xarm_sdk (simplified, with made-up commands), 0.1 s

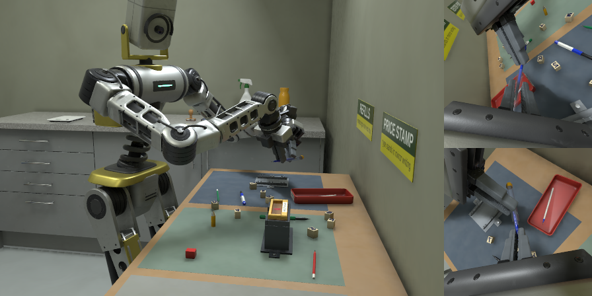R 462 122 980, 9 50 -86, 95 -31 -9, 4. L 473 183 976, 36 -76 -54, -69 17 -70, 13. Base. Camera 885 -1071 1262, -46 87 -20, 88 47 0
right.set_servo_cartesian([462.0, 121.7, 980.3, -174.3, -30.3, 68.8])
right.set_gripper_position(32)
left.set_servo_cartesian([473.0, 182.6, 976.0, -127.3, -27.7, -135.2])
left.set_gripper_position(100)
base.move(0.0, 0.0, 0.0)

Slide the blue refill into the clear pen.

right.set_servo_cartesian([462.8, 124.0, 979.8, -174.3, -30.3, 68.8])
right.set_gripper_position(186)
left.set_servo_cartesian([472.9, 182.6, 976.0, -127.3, -27.7, -135.2])
left.set_gripper_position(0)
